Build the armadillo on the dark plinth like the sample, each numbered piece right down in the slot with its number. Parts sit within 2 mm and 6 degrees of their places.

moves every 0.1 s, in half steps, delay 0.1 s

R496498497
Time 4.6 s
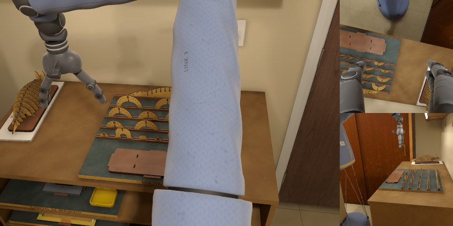C540 R417655449500600500400500500152t500408677i515590678m485590678e513543400

R498496496
Re497506499
Re496510497
Re496514496
R497496499e496516496
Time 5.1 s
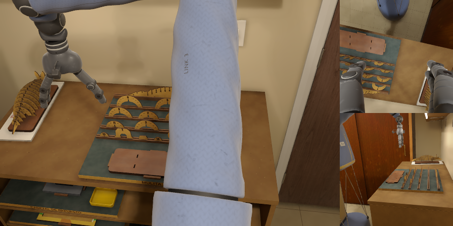C540 R417655449500600500400500500152t500408677i515590678m485590678e513544399

Re496520493
Re495522489
Re494522487
Re494522487
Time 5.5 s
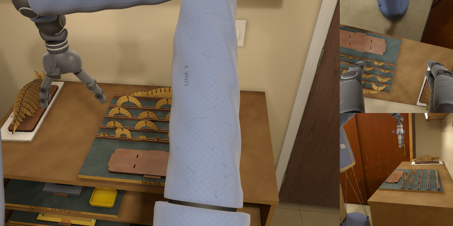C540 R417655449500600500400500500152t500408677i515590678m485590678e513547397

Re492524488
Re492524488
R496498497e492524488
Re493522490
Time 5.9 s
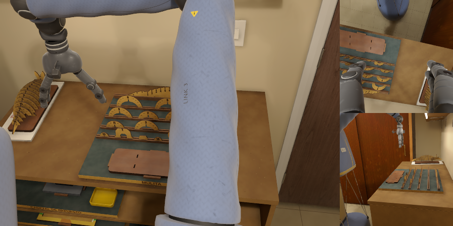C540 R417655449500600500400500500152t500408677i515590678m485590678e512551393

R498498496e493520490
Re494518492
R499500498e493518495
Re495514498
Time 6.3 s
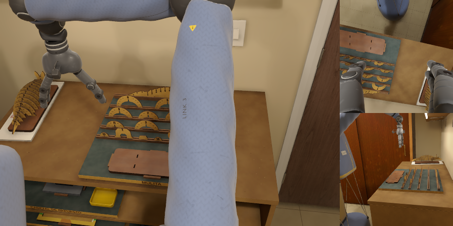C540 R417655449500600500400500500152t500408677i515590678m485590678e511555390

hold
hold
hold
hold
B501501499
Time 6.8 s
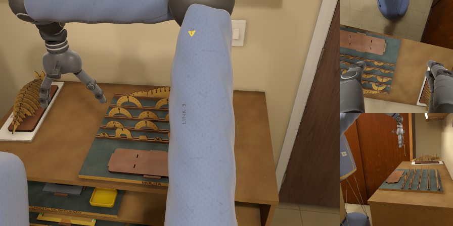C540 R417655449500600499400500501152t500408677i515590678m485590678e511556390

B508504495
B518509488
B529514480
B536518475
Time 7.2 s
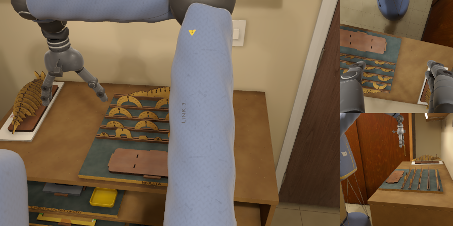C540 R419654452500600500400500502152t500408677i515590678m485590678e511556392

B541520472
B543520472
B540519473
B533516477
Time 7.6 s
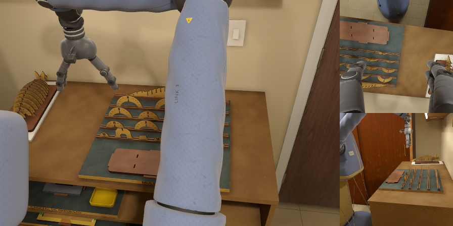C540 R426655472500600499401500510152t500408677i515590678m485590678e513556404

B525512483
B514507491
hold
hold
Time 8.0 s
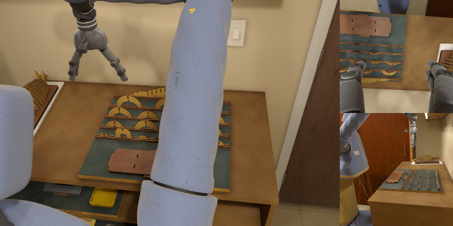C540 R432655483500600499401500515152t500408677i515590678m485590678e516556410

hold
R496502502
hold
hold
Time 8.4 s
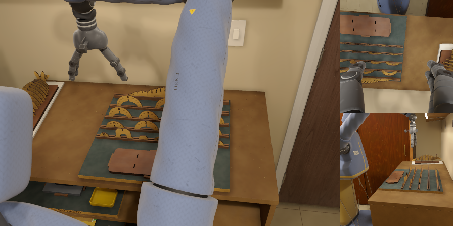C540 R432655482500600500401500515152t500408677i515590678m485590678e515556410

hold
hold
R503496492e501496497
R511494486e505484484
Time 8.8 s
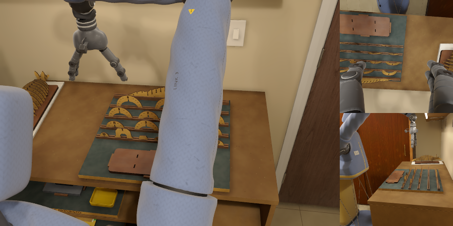C540 R431655483500600499401500515152t500408677i515590678m485590678e515556410

R529488470e519458457
R553480449e543448438
R574470429e574460434
R589468419e597476436
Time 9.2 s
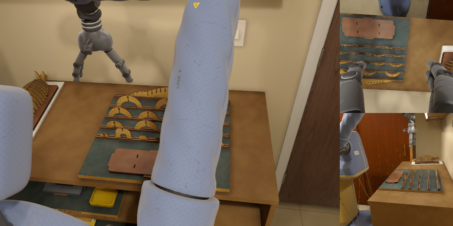C540 R438653477501600500401501515152t500408677i515590678m485590678e520548401

R595468417500500500500e603484433
R595466417e597486427
R592468416e593490422
R588468416e588494422
